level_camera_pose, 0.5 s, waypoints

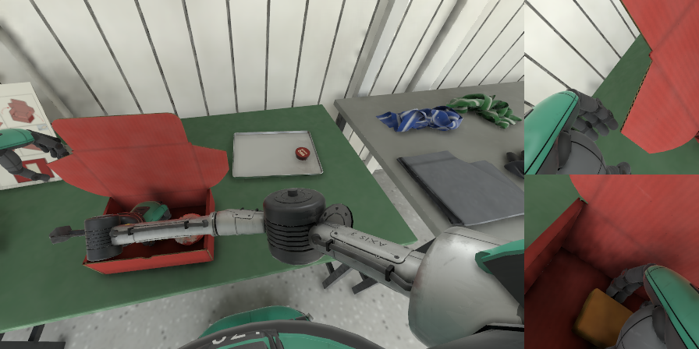R -291 539 248, -1 100 1, -6 -1 100, 64, tips 15 7 124, 24 86 125, 6 86 125, -10 40 62, -22 39 58. L -491 368 324, 6 99 15, -30 16 -94, 41, tips 15 -19 124, 21 -75 125, 4 -75 125, -13 -75 122, -27 -78 109. Base. Head -11 46. Camera 560, 1 77 64, 100 -2 0
R427635312499600501494499600064t500500500i500500500m500500500r500500500l500500500 L377592331506599515470516406041t500500500i500500500m500500500r500500500l500500500 B500500500 E500500

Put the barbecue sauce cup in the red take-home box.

R428627311499600501494499600064r500501503l501500502
